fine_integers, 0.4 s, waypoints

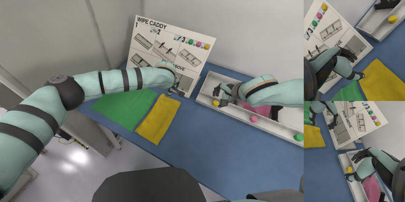R 399 -319 133, 0 0 -100, 99 -10 0, 45, tips 13 11 104, 20 68 106, 5 68 105. L 500 -152 87, 0 0 -100, -81 59 0, 44, tips 13 -10 105, 20 -67 105, 5 -67 105. Base. Camera 114 -11 577, 57 -7 -82, -11 -99 1
39925,-31933,13263,23310,20980,16,4466,1275,1076,10442,2019,6785,10555,549,6818,10514,49985,-15249,8744,14242,-27991,-20,4444,1263,-1033,10486,2011,-6726,10533,543,-6749,10484,0,0,0

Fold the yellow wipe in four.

39927,-31905,13272,23304,20984,13,4436,1272,1066,10402,2019,6736,10487,545,6897,10515,50293,-15066,1395,14243,-27989,-19,4445,1257,-1022,10491,2004,-6758,10516,541,-6754,10480,1,0,1
